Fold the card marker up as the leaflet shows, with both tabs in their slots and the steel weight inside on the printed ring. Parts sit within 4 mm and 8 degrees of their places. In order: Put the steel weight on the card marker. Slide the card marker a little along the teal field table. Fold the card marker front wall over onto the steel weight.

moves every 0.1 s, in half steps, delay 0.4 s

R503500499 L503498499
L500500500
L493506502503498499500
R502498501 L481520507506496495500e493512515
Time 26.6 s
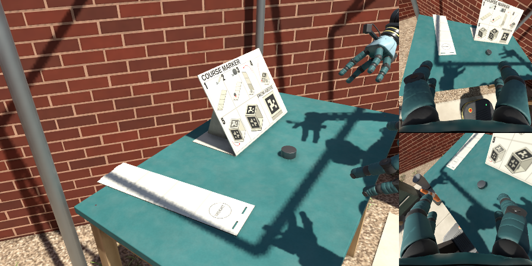C527 R619574479433564463480533592112t519434631i519566631m481566631r481434631e712589511 L576569361455555571570473566112t519566631i519434631m481434631r481566631e649597310

R502498501 L466536514510494488500e485524529
L451556529514492483500e476534543
L437576547515492480500e468540555
L429594572514492475500e459546569
L428610603511496472500e453546584
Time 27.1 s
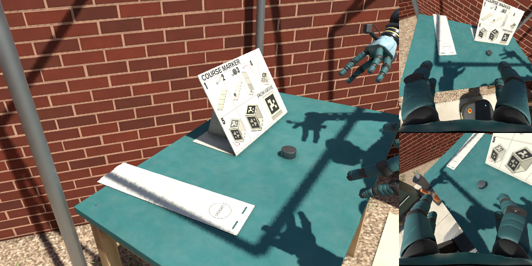C527 R619574479433564463480533592112t519434631i519566631m481566631r481434631e712589511 L573572361455554571569470566112t519566631i519434631m481434631r481566631e648598312

L433622640505500470500e446546598
L446626678498506472500e440540609
L464622713488512477500e437532621
L489610740481520486500e435522626
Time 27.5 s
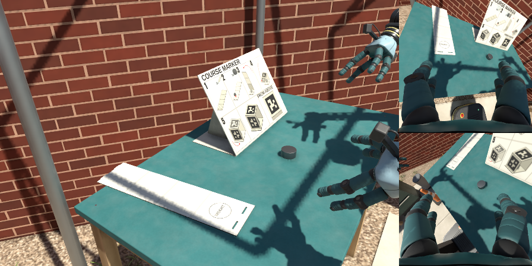C527 R619573479433564463480533592112t519434631i519566631m481566631r481434631e712589511 L562585371460554574562456565112t519566631i519434631m481434631r481566631e642605321

L512592755474526496500e436510629
L535572756468530509500e439500628
L553552745462532520500
L563534725461532530500
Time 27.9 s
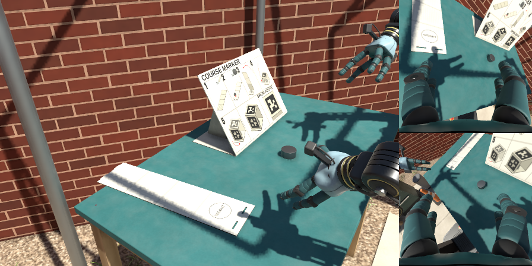C527 R619573479433564463480533592112t519434631i519566631m481566631r481434631e712589511 L554605400472561574558449563112t519566631i519434631m481434631r481566631e633610338

L568518698463530537500e455476603
L565506667468528542500e464472589
L558498634472524542500e470472574
L549494604480520538500e477476560
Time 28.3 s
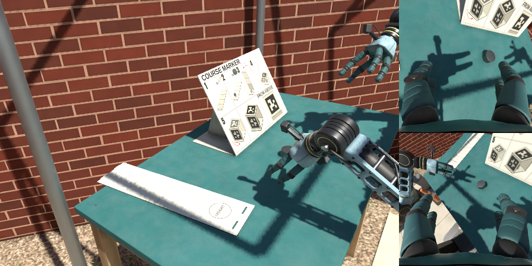C527 R619574480433564463480533592112t519434631i519566631m481566631r481434631e712589511 L560616439480573566571464561112t519566631i519434631m481434631r481566631e623609358

L536494572485516529500e484480543
L524494545491510520500e490488526
hold
hold
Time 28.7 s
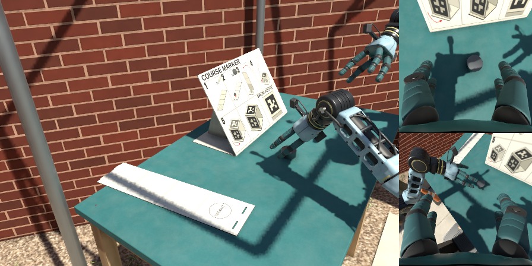C527 R619574480433564463480533592112t519434631i519566631m481566631r481434631e712589511 L568617462473578556583490554112t519566631i519434631m481434631r481566631e618605370

hold
hold
hold
hold
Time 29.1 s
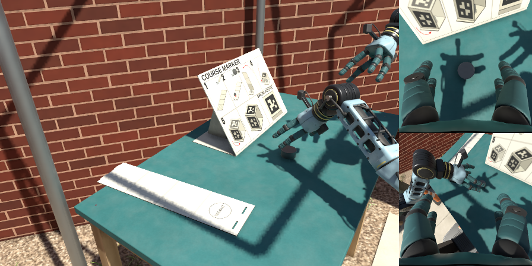C527 R619574480433564463480533592112t519434631i519566631m481566631r481434631e712589511 L571616468468578554586500551112t519566631i519434631m481434631r481566631e616604374

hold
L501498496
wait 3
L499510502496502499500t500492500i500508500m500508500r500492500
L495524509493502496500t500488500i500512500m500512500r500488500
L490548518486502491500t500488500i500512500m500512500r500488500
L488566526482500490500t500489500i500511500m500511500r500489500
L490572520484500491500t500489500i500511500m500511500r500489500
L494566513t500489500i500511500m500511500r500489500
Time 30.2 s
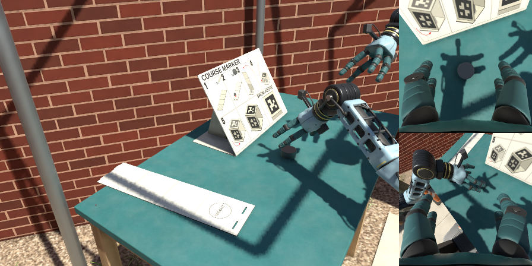C527 R619574480433564463480533592112t519434631i519566631m481566631r481434631e712589511 L571617468468578554586500550108t519562631i519437631m481437631r481563631e616604374

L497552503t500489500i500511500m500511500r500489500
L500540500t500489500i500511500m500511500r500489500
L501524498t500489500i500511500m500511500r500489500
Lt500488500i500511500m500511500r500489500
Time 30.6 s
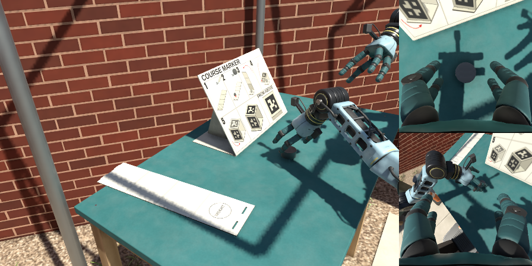C527 R619574480433564463480533592112t519434631i519566631m481566631r481434631e712589511 L569627472473584547587500550080t519547631i519451631m481451631r481549631e616601379

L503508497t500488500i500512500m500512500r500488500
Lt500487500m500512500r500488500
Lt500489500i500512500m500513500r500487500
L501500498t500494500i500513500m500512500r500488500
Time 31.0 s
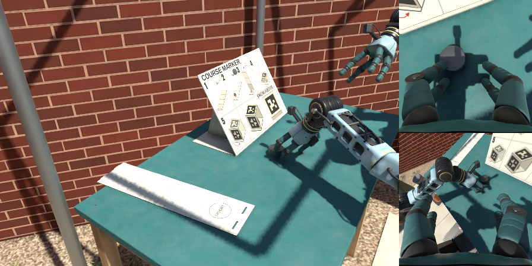C527 R619573480433564463480533592112t519434631i519566631m481566631r481434631e712589511 L569632472473584546587500550057t519534631i519461631m481463632r481536632e617602379

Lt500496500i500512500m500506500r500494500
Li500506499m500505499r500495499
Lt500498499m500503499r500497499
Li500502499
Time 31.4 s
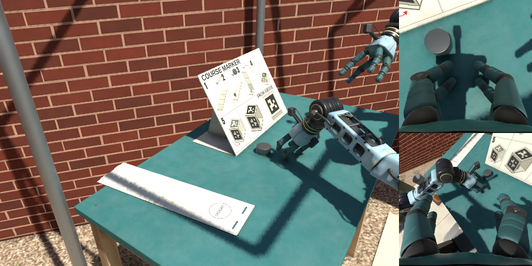C527 R619574480433564463480533592112t519434631i519566631m481566631r481434631e712589511 L569633472473585546587500550030t519519632i519473631m481477632r481524632e617602379

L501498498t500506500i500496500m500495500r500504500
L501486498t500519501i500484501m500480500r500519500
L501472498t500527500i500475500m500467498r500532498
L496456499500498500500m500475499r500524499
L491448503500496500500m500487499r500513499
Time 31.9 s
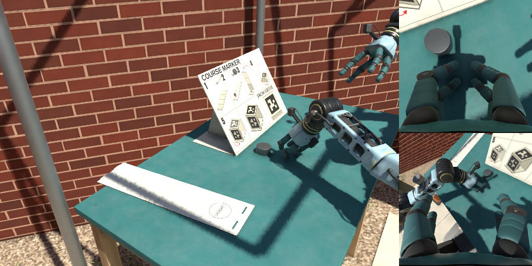C527 R619574480433564463480533592112t519434631i519566631m481566631r481434631e712589511 L569633472474585546587500550019t519516631i519481631m481483631r481518631e617602379

L474456509500488500500m500498501
L455470517500480500500m500501501r500500501
L431486526500470500500
L416496532500464500500
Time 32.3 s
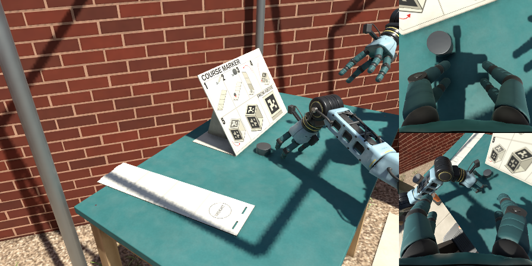C527 R619574480433564463480533592112t519434631i519566631m481566631r481434631e712589511 L569629472473585546586500550066t519542631i519460631m481456630r481543630e616601380

L419506531500466500500
L431512525501470503500
L453526517501480503500
L474538509501488503500t500493500i500507500m500505500r500495500
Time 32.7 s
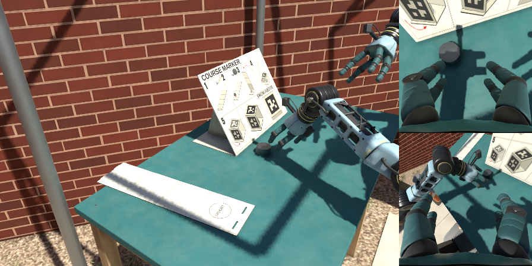C527 R619574480433564463480533592112t519434631i519566631m481566631r481434631e712589511 L561625475469585543580500559071t519544631i519457631m481456631r481545631e613596387

L487540502t500487501i500513501m500512500r500488500
L496536499t500487500i500513500
Lt500488500i500512500m500512500r500488500
L501512496t500488500i500512500m500512500r500488500
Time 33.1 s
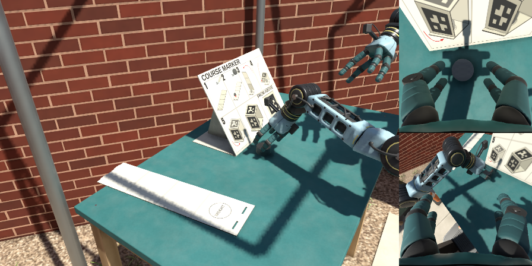C527 R619574480433564463480533592112t519434631i519566631m481566631r481434631e712589511 L550629479463585537570500571069t519543631i519457631m481456631r481544631e611589394

Lt500488500i500512500m500512500r500488500
Lt500490500i500511500m500513500r500487500
Lt500500499i500502500m500499500r500500499
Lt500489495i500517493m500520493r500480493
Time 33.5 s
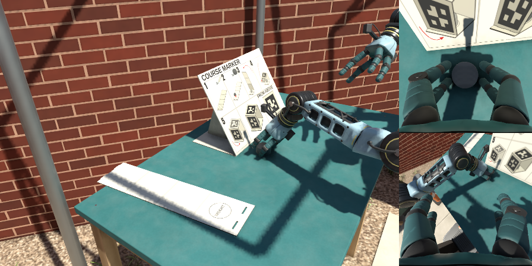C527 R619574480433564463480533592112t519434631i519566631m481566631r481434631e712589511 L550633479462585537570500572042t519529631i519470631m481468631r481532631e612589394

Lt500478489i500533482m500538481r500463481
Lt500470484i500543471m500549470r500452470
Lm500546472
L501492498r500455472
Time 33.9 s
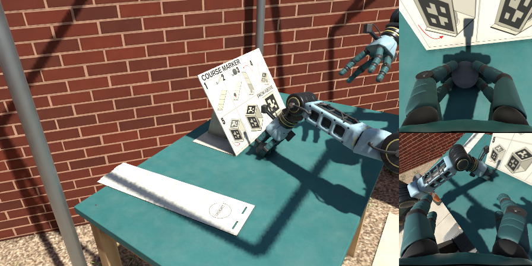C527 R619573480433564463480533592112t519434631i519566631m481566631r481434631e712589511 L550633479462585537570500572025t519520631i519479631m481472632r481527632e612589394

L501482498
L501464498
L501444496e486488498
L496436486500498500500
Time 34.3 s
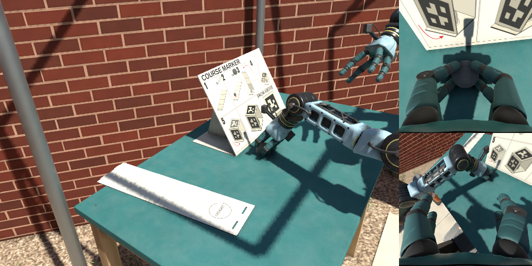C527 R619574480433564463480533592112t519434631i519566631m481566631r481434631e712589511 L550633479462585537570500572018t520517629i519482630m481476631r481524630e612589394

L489436474
L471452447500494500500
L456468421500492500500
L440482397500490500500
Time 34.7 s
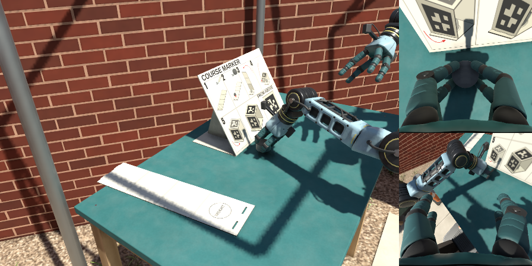C527 R619574480433564462480533592112t519434631i519566631m481566631r481434631e712589511 L549627479462585537569500572018t520517629i519482630m481476631r481524630e611589394

L434490383500488500500
L430496375500488500500
L429496373500488500500
L427498372500488500500e477510428
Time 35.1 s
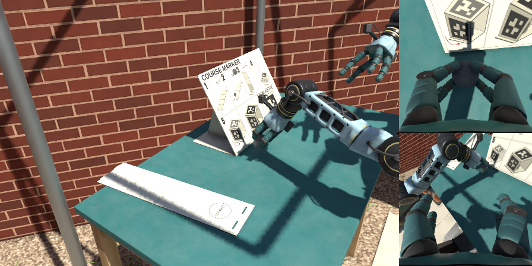C527 R619574480433564462480533592112t519434631i519566631m481566631r481434631e712589511 L544621470461585535567500574018t520517629i519482630m481476631r481524630e608590388

L427498372500488500500e476506430
L427498372499488502500e477500432
L428498375499488502500e480498437
L430496375499486502500e481494441
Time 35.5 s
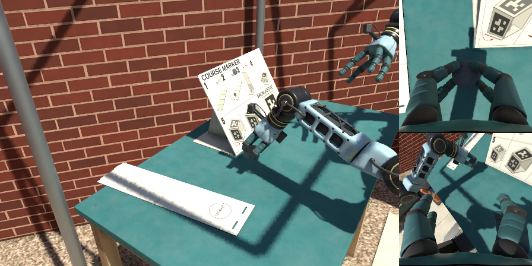C527 R619574480433564462480533592112t519434631i519566631m481566631r481434631e712589511 L533621451459585533562499578018t520517629i519482630m481476631r481524630e605594377

L430496375500486500500
L433498378500488500500
L437502386500488500500
L448514404
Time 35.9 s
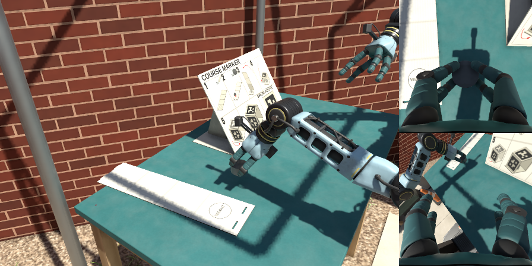C527 R619574480433564463480533592112t519434631i519566631m481566631r481434631e712589511 L522621431457585531557500582018t520517629i519482630m481476631r481524630e602594366

L460526427499492502500
L476532455t498473485i501541471m501544473r501455472
L489530476
L497520491
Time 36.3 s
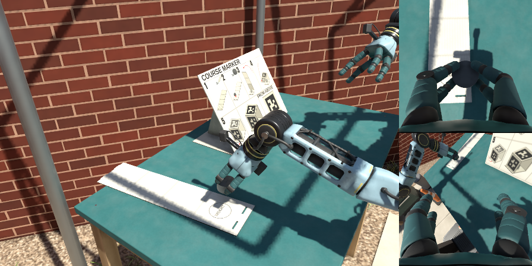C527 R619573479433564463480533592112t519434631i519566631m481566631r481434631e712589511 L511622413455585528552499585018t520517629i519482630m481476631r481524630e600593359

hold
Li501541471m501545473r501455472
Li501541471m501545473r501455472
L504496499i501541471m501545473r501455472
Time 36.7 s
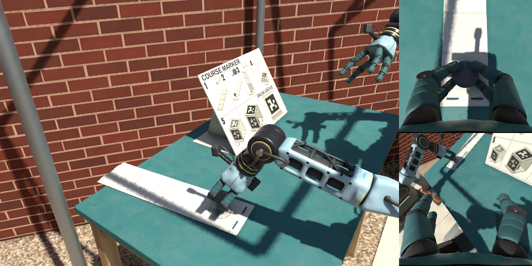C527 R619574479433564463480533592112t519434631i519566631m481566631r481434631e712589511 L508628408454585527550500587018t520517629i519482630m481476631r481524630e600593357

Li501541471m501545473r501455472
L504498499i501541471m501545473r501455472
L505506497i501541471m501545473r501455472
L508516496i501541470m501545473r501455472
L508522496i501541470m501545473r501455472
L507522498t499479489i501533480m501536482r501464482
